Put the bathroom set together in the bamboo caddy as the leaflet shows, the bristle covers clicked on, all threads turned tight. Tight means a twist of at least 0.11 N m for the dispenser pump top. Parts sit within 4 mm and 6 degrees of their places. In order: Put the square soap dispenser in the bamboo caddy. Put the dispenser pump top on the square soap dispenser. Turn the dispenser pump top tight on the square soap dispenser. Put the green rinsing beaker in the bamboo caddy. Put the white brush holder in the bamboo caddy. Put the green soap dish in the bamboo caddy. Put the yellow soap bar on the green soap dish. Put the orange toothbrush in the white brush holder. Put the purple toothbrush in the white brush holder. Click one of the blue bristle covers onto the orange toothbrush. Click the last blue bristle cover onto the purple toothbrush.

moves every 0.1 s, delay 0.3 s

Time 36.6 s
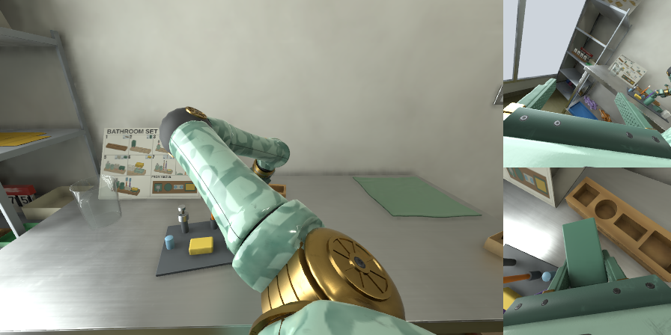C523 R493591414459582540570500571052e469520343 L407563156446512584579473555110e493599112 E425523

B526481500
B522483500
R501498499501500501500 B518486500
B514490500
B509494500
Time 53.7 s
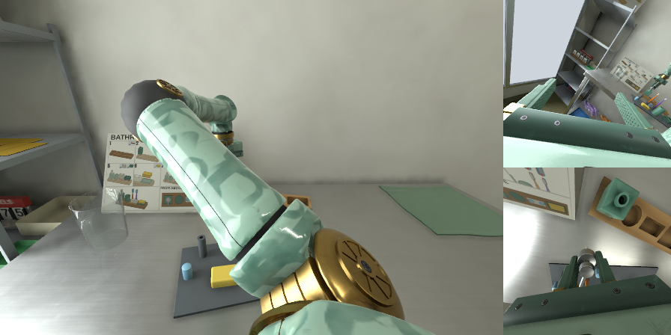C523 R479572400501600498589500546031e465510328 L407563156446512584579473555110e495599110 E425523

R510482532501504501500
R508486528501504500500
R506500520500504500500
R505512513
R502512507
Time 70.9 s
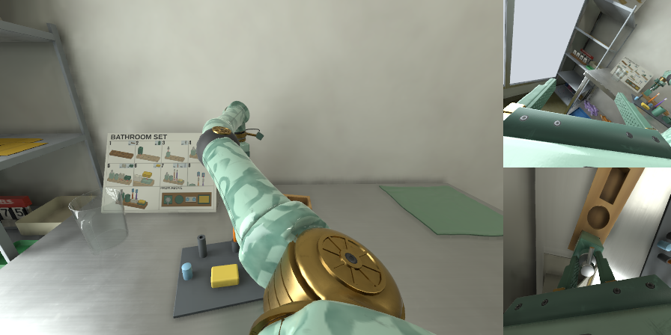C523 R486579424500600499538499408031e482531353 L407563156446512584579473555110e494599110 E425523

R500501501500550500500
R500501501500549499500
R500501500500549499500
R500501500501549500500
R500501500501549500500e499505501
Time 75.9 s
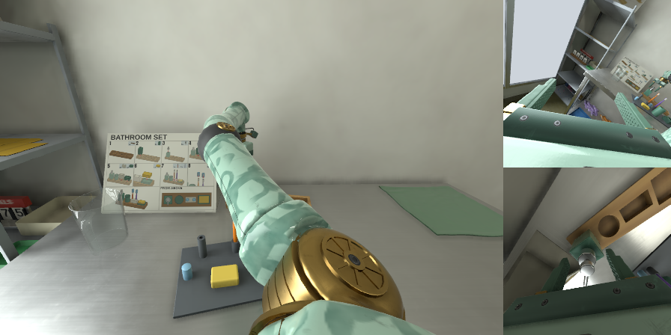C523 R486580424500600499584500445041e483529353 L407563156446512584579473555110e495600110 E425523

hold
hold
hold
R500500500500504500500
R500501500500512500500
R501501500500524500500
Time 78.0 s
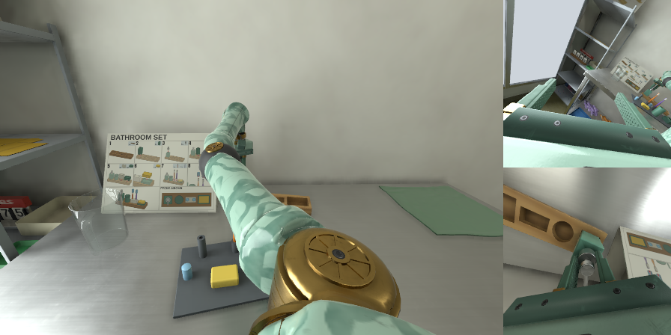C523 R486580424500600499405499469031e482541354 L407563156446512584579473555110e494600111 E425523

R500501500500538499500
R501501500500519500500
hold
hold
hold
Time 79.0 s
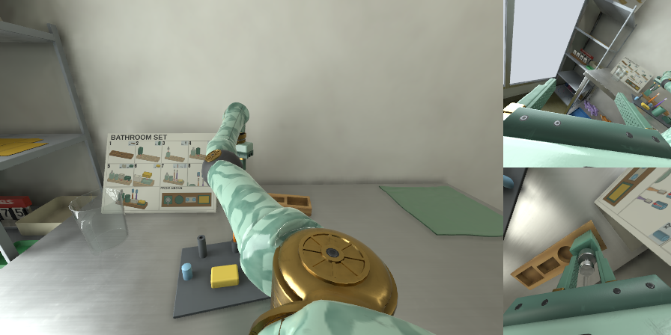C523 R486581424499600499412500547047e484544355 L407563156446512584579473555110e494600111 E425523

R500500500500500500500
R500500500500496501500
R501498500500488500500
R501498500500476500500
R500499500500462500500
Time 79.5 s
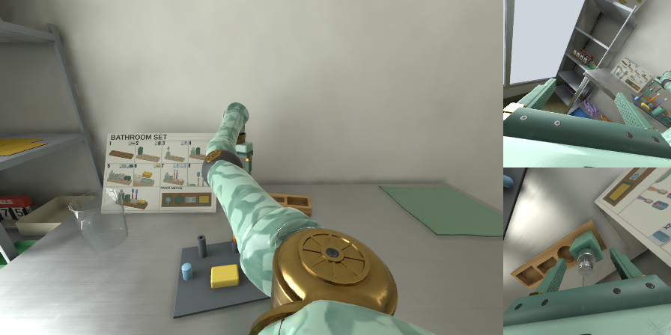C523 R486581424500600498412501547082e484544355 L407563156446512584579473555110e494600110 E425523

R500499500500454500500
R500499500500452501500
R500500499499452501500
R500500499499451500500
R500499500500451500500
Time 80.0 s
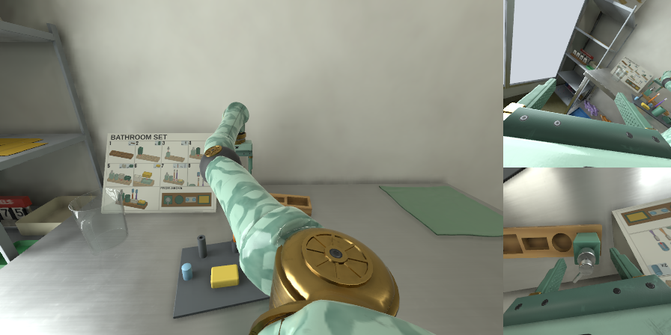C523 R486580424500600499401500488082e483542355 L407563156446512584579473555110e495600110 E425523

R501499500500451500500
R501500500500451500500
R501500500500451500500
R500499500500450501500e500488498
R500499499500451501500
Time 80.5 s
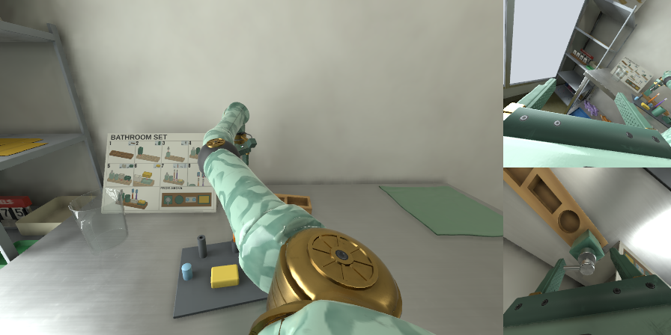C523 R486580424500600498448499414082e482538354 L407563156446512584579473555110e495600110 E425523

R500499499500451500500
R500500500500452500500
R500500501500451500500
R501500500500451500500
R501499499500462500500
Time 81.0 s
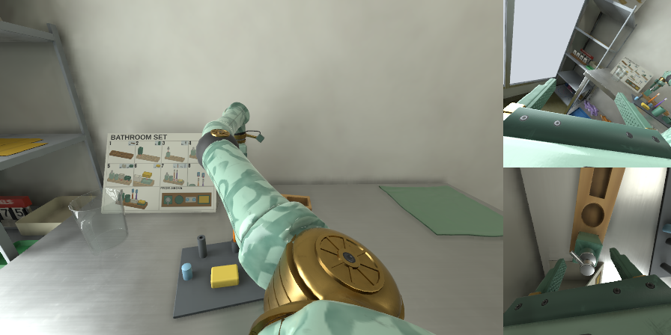C523 R486580424499600499545499411082e483532353 L407563156446512584579473555110e495600110 E425523

R500499500500481500500
hold
R501500500
hold
hold
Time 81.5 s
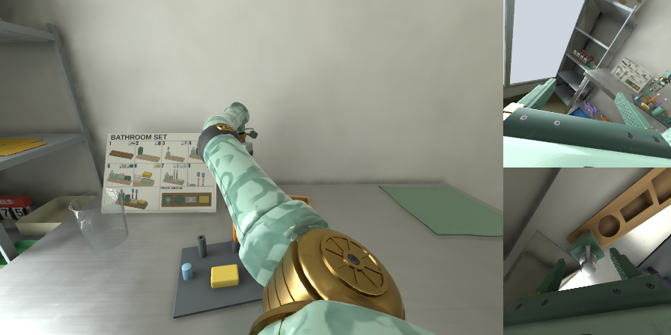C523 R486580424500600499584499446082e483530353 L407563156446512584579473555110e495600111 E425523

R500499500500501500460
R501500500500500500460
R501500500500500500460
R500500500500500500460
R500499500500500500460
hold
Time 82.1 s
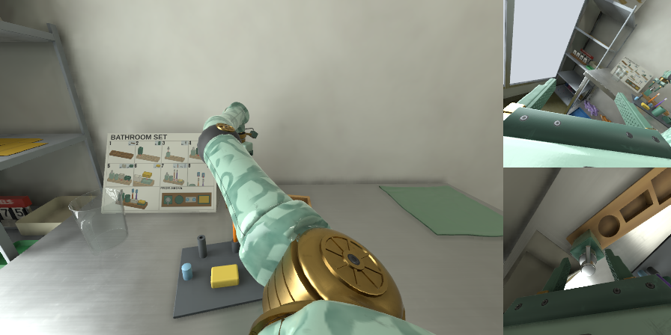C523 R486580424500600499584499446050e483530353 L407563156446512584579473555110e494599110 E425523

R500500499500504500500
R500501499500512500500
R500501500500524500500
R500501500500537500500
R500501500500546500500
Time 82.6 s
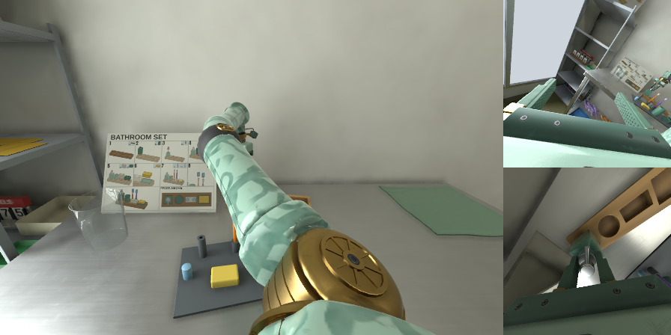C523 R486580424500600499581499442031e483530353 L407563156446512584579473555110e494600110 E425523

R500501500500549500500
R500501500500550499500
R500501500500550499500e500506502
R500501500500550500500
R500501500500549500500
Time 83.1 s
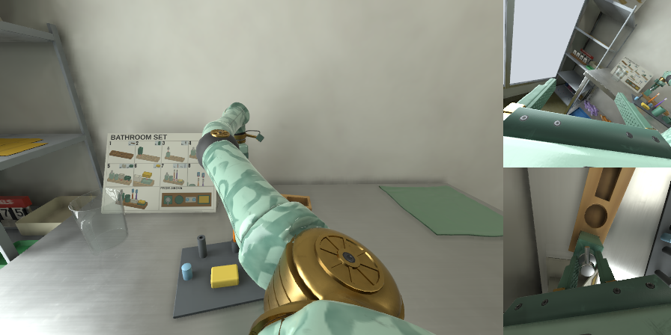C523 R486580424499600499521499402031e482535353 L407563156446512584579473555110e494600111 E425523

R500501500500549500500
R500501500500549500500
R500501501500549499500
R500501501500549499500
R500501500501549500500
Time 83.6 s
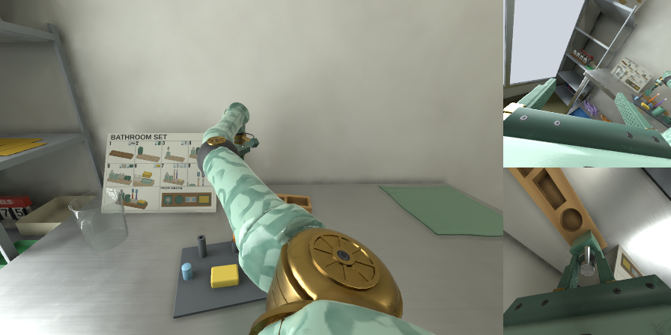C523 R486580424500600498442499418031e482538354 L407563156446512584579473555110e494599110 E425523

R500501500501549500500
R500501500500549499500
R500501501500550499500
R500501501500538499500
R501501500500519500500
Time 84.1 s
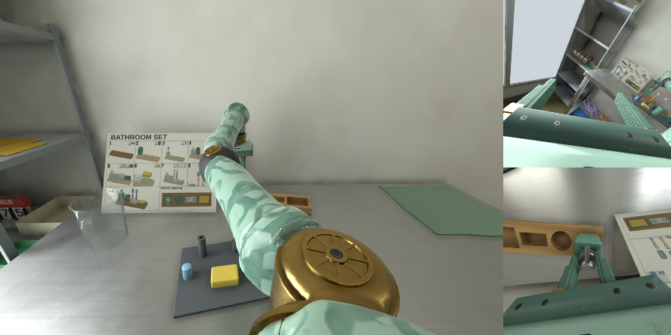C523 R486581424500600499400500505031e483543355 L407563156446512584579473555110e494599110 E425523

R501501500
hold
hold
R501501500500500500540
R501501500500500500540
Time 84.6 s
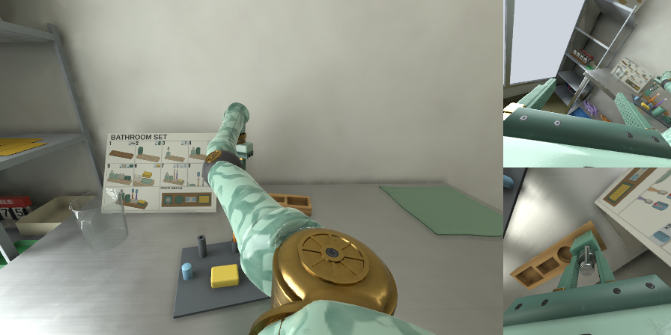C523 R486581424499600498412500547031e484545355 L407563156446512584579473555110e494600111 E425523

R500501500500500499540
R500500500500500499519
hold
R501499500
R501499500500495500500
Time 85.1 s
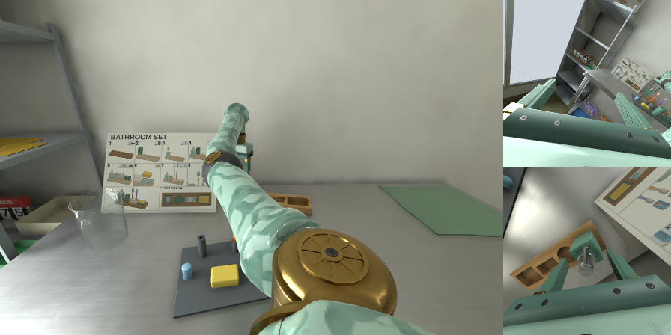C523 R486581424500600498412501548081e484545355 L407563156446512584579473555110e494599110 E425523

R501498500500488501500
R500498500500477501500
R500499500500463500500
R500499500500454500500
R500499500500451500500
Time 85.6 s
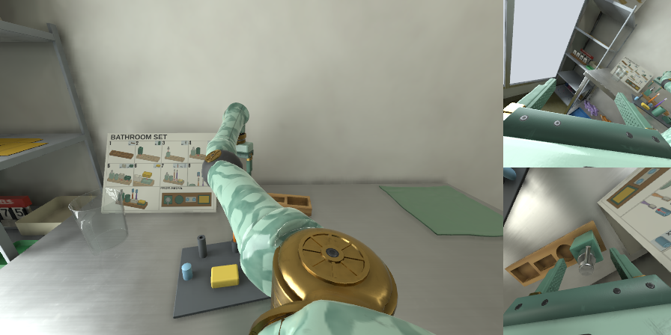C523 R486581424500600499405500531081e484544355 L407563156446512584579473555110e494599110 E425523

R500499500500450501500e497489497
R500500499499451500500
R501500499500451500500
R501500500500451500500
R500499500500451500500
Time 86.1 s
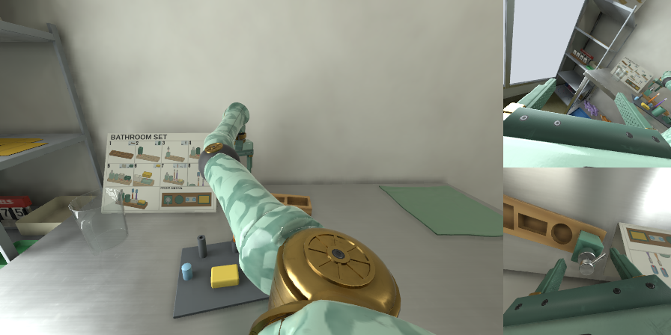C523 R486580424499600499412499453081e482541354 L407563156446512584579473555110e494600110 E425523

R500499500500452500500
R500499500500451500500
R500500500499451500500
R500500500499451500500
R501500500500451501500
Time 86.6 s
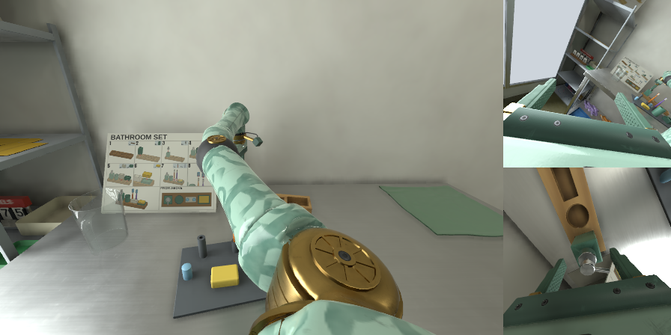C523 R486581424500600499483499402081e482536353 L407563156446512584579473555110e494600110 E425523

R501499499500451501500
R500499499500451500500e501487499
R500499500500462500500
R500499500500481500500
R501500500
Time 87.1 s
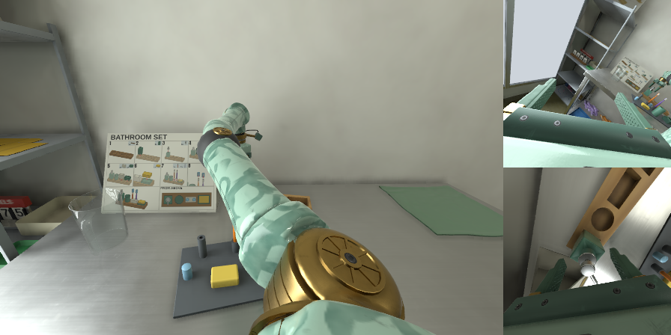C523 R486581424500600498567499426081e483532353 L407563156446512584579473555110e495599110 E425523

hold
hold
R501499500500501500460
R501499500500500500460
R500500500500500500460
R500500500500500500460
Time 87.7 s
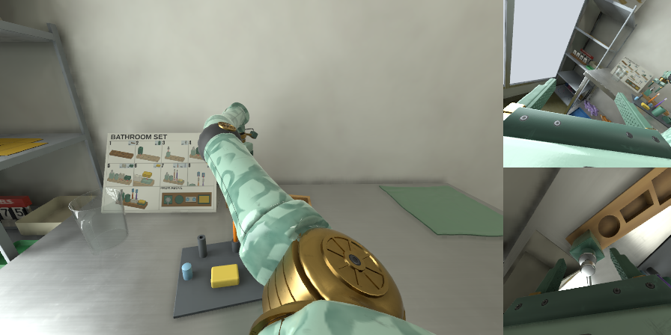C523 R486580424500600498584499446081e484529353 L407563156446512584579473555110e494599110 E425523

hold
hold
R500500500500504500500
R500501500500512500500
R500502500500524500500
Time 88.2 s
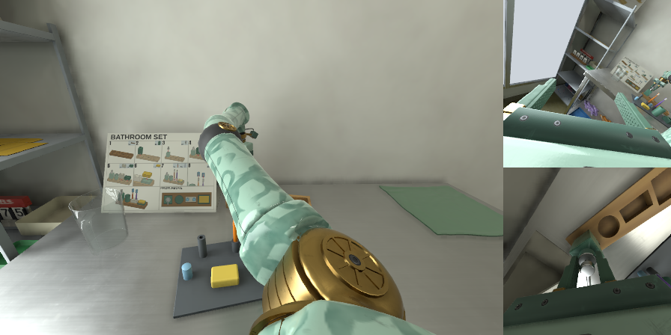C523 R486580424500600498584499446031e484529353 L407563156446512584579473555110e494599110 E425523

R500502500500538500500
R500502500500546500500
R500502500500549500500
R500501500501550499500
R500501500500550499500
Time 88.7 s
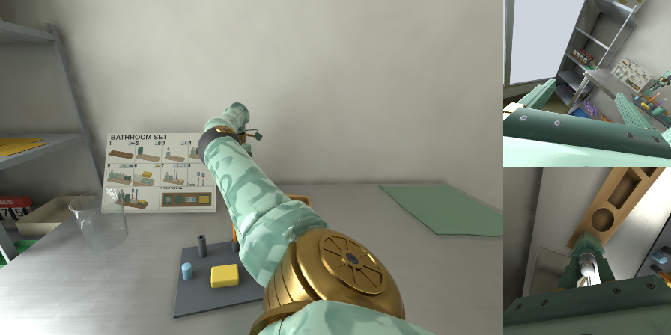C523 R486580424499600498546499411031e483532353 L407563156446512584579473555110e494599111 E425523

R499501500500550499500
R500502500501549500500
R500501500501550500500
R500501501500550500500
R500501501500549499500
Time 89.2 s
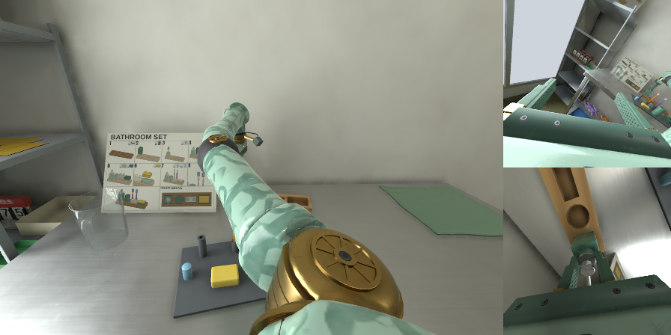C523 R486580424500600498467498406031e482536354 L407563156446512584579473555110e494599110 E425523

R500501500500549500500
R500501500501550500500
R500501501501549500500
R500501501500549499500
R500501500500549500500
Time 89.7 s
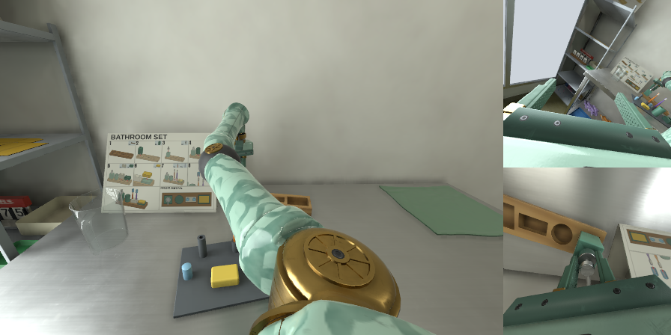C523 R486581424500600498405499469031e482541354 L407563156446512584579473555110e494599110 E425523

R501501500500538500500
R501501500500518500500
hold
hold
R500501501500500499540
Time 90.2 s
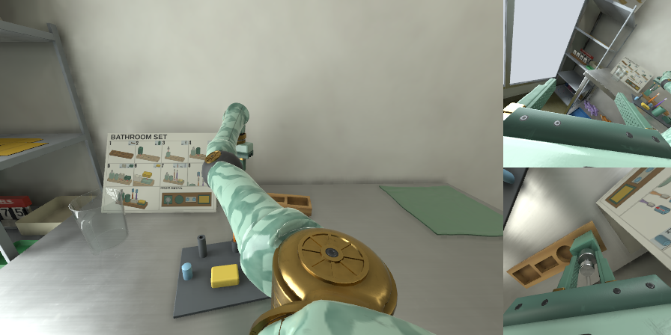C523 R486581424499600498411500546031e484545355 L407563156446512584579473555110e494599110 E425523

R500501501500500499540
R501501500500500500540
R501500500500500500513e498496498
Re499496499
R500499499
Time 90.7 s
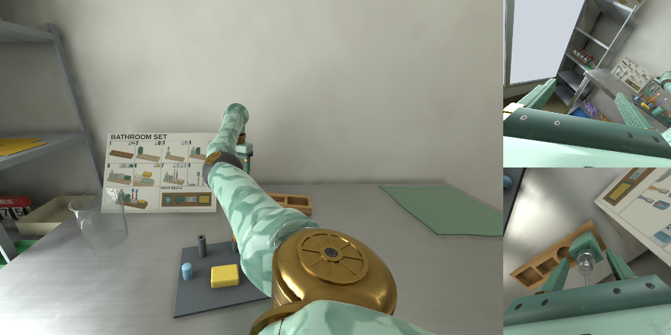C523 R486581424500600499412500548078e484545355 L407563156446512584579473555110e495599110 E425523

R501499500500498500500
R500499500500492500500
R500498500500483500500
R500498500500469501500
R500499500500457501500
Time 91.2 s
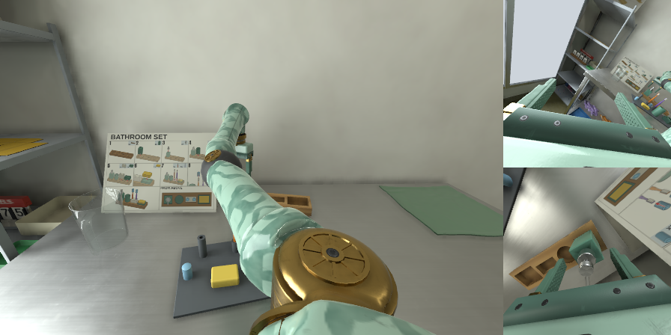C523 R486581424500600499410501543082e483544355 L407563156446512584579473555110e494599110 E425523

R501500499500451500500
R500499499500450500500
R500499500499450500500
R501500500499450500500
R501500500500450500500
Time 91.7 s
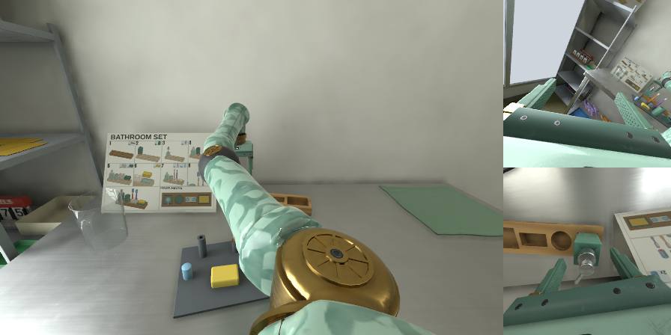C523 R486581424500600499402499478082e482542354 L407563156446512584579473555110e494599110 E425523

R500499500500451500500
R500499500500451500500
R501500500500450501500
R501500500500450501500
R500499499500450500500
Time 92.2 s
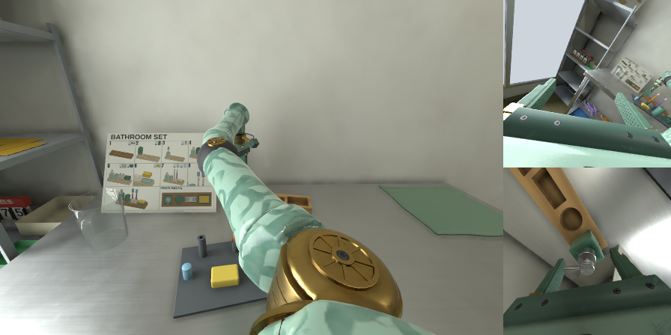C523 R486581424500600498459499409082e482537354 L407563156446512584579473555110e495599110 E425523

R500499499500450500500e501488499
R500499500500450500500
R501500500500451500500
R500500500500454500500
R500499500500471500500
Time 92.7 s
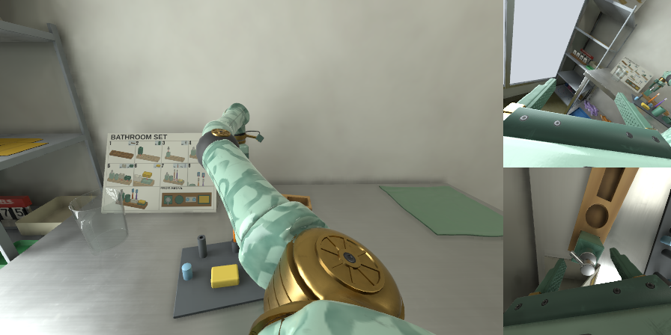C523 R486581424499600498549499413082e482533353 L407563156446512584579473555110e495600110 E425523

hold
R501500500500499500500
hold
R500500499500500500460
R500500499500500500460
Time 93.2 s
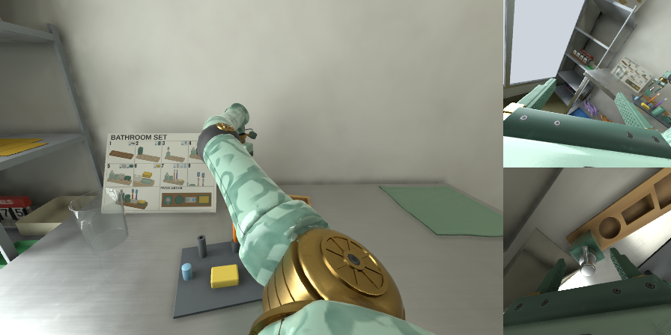C523 R486581424500600499587499450082e483530353 L407563156446512584579473555110e494600111 E425523

R500499500500500500460
R500499500500500500472
R501500500
hold
R500500500500502500500
R500501500500508500500
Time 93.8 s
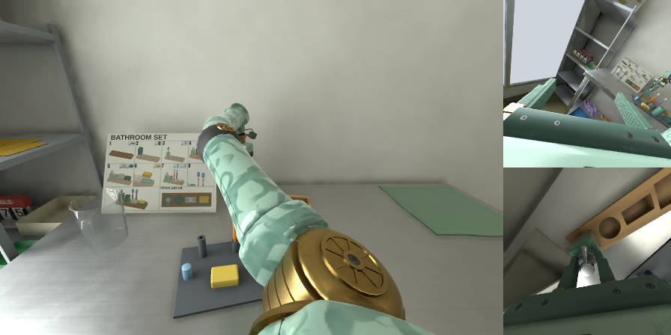C523 R486581424500600499587499450031e483530353 L407563156446512584579473555110e494600110 E425523

R500501500500517500500
R500501500500533500500
R500501500500547500500
R500501500500554500500
R500501500500556499500
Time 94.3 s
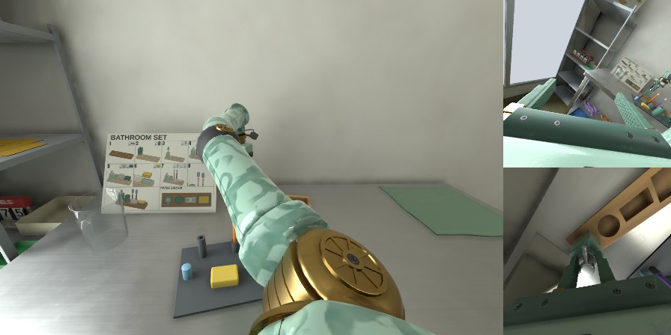C523 R486581424500600499576500435031e482531353 L407563156446512584579473555110e494600111 E425523

R500501500500555499500
R500501500500556500500
R500501500500556500500
R500501500500555500500
R500501500500554499500e500507500
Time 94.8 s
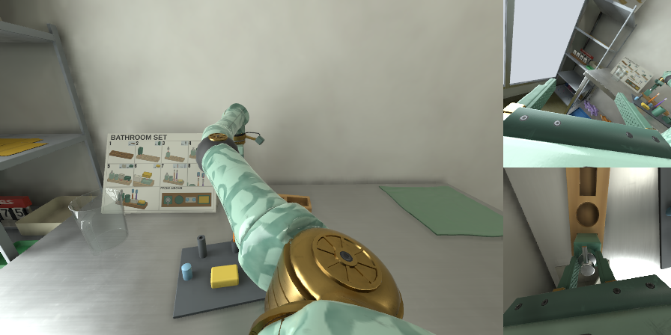C523 R486581424500600499487499401031e482537354 L407563156446512584579473555110e494600111 E425523

R500501500501555499500
R500501500501556499500
R500501500500553500500
R500501501500546500500
R500501501500538500500
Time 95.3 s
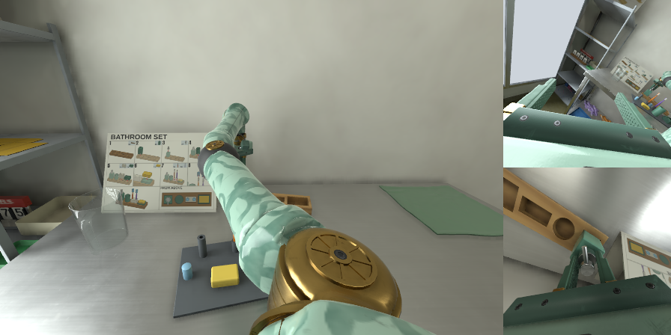C523 R486581424500600499414499450031e482540354 L407563156446512584579473555110e494599110 E425523

R500501500500530500500
R500501500500526500500
R500500500500521500500
R500500500500515500500
R500500500501509500500
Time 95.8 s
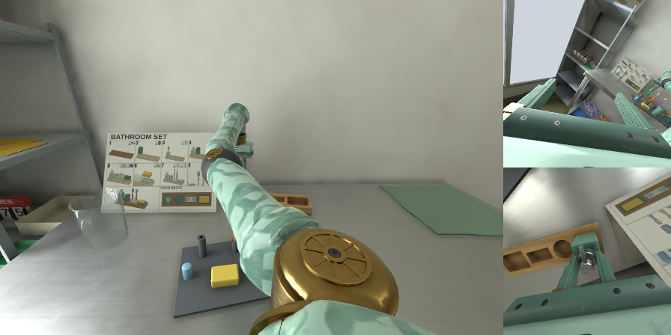C523 R486581424500600498403500525032e483544355 L407563156446512584579473555110e494599110 E425523

hold
R499500500500501500500
hold
hold
R500500499500501500540
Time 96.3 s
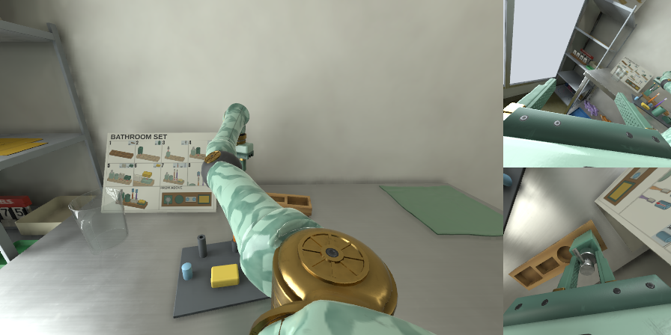C523 R486581424500600499412500547031e483545355 L407563156446512584579473555110e494599110 E425523

R500500499500501500540
R500500500500500500540
R501500500500500500519
hold
hold
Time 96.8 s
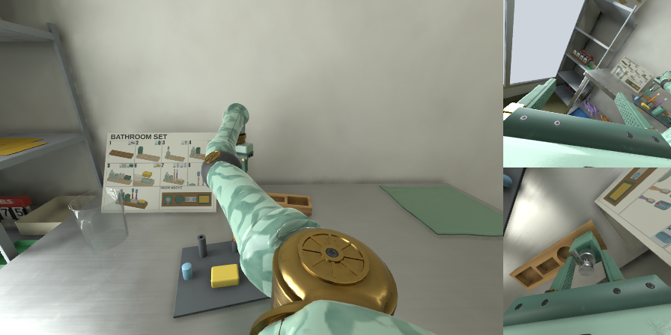C523 R486581424500600499412501547063e483545355 L407563156446512584579473555110e494599110 E425523

R500499500500499500500
R500495500500492500500
R500491500500483500500
R500493500500468501500
R501497500500455501500
